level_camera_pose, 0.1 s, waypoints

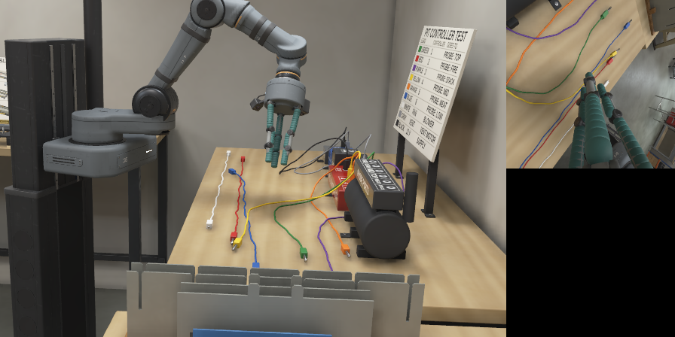R 68 340 1508, -12 85 -51, 10 -50 -86, 28. Base. Camera 1347, 1 23 97, 100 -3 0
R517585627488585449510450414028 B500500500

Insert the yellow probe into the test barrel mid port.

R509591612481570431548445431028
